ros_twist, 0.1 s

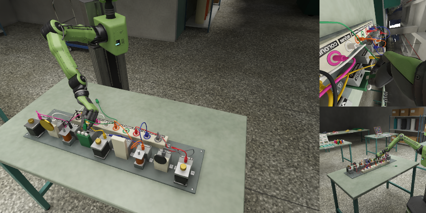R 621 -514 115, 36 -64 -68, 89 46 4, 4, tips 13 32 125, 18 58 126, 7 45 63, -11 44 56. Base. Camera 1342 -663 796, -58 49 -66, 65 76 -1

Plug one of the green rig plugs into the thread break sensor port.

twist: {linear: {x: 0.004, y: 0.003, z: -0.003}, angular: {x: 0.55, y: 0.09, z: -0.10}}
gripper: {position: 0.000}
thumb: {thumb_x: 0.000, thumb_y: 0.000, thumb_z: 0.000}
index: {index_x: 0.000, index_y: 0.000, index_z: 0.000}
middle: {middle_x: 0.000, middle_y: 0.000, middle_z: 0.000}
ring: {ring_x: 0.000, ring_y: 0.000, ring_z: 0.000}
cmd_vel: {linear: {x: 0.000, y: 0.000}, angular: {z: 0.00}}
